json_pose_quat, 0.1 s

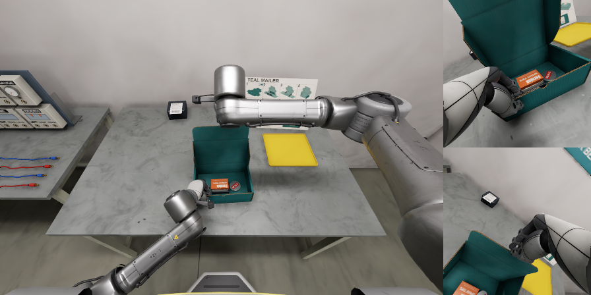R 634 1 351, 0 0 -100, 100 5 0, 0, tips 18 46 133, 26 56 136, 7 54 134, -11 45 65. L 462 62 69, 3 -26 -96, -100 -4 -2, 0, tips 18 -44 133, 26 -57 134, 7 -57 134, -11 -57 131. Base. Head 0 49. Camera 130 0 778, 65 0 -76, 0 -100 0
{"right": {"position": [0.634, 0.001, 0.351], "rotation": [0.003, 0.690, 0.724, 0.000], "gripper": 0.000, "thumb": [0.018, 0.046, 0.133], "index": [0.026, 0.056, 0.136], "middle": [0.007, 0.054, 0.134], "ring": [-0.011, 0.045, 0.065]}, "left": {"position": [0.462, 0.062, 0.069], "rotation": [0.087, 0.715, -0.687, 0.102], "gripper": 0.000, "thumb": [0.018, -0.044, 0.133], "index": [0.026, -0.057, 0.134], "middle": [0.007, -0.057, 0.134], "ring": [-0.011, -0.057, 0.131]}, "base": [0.000, 0.000, 0.000], "head": [0.000, 0.856]}

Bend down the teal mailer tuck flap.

{"right": {"position": [0.637, 0.001, 0.340], "rotation": [0.000, 0.684, 0.729, -0.003], "thumb": [0.018, 0.049, 0.132], "index": [0.025, 0.053, 0.135], "middle": [0.006, 0.054, 0.134]}, "left": {"position": [0.461, 0.062, 0.056], "rotation": [0.088, 0.716, -0.686, 0.096], "thumb": [0.021, -0.076, 0.117], "index": [0.022, -0.041, 0.127], "middle": [0.006, -0.049, 0.130], "ring": [-0.011, -0.053, 0.129]}, "head": [0.002, 0.856]}
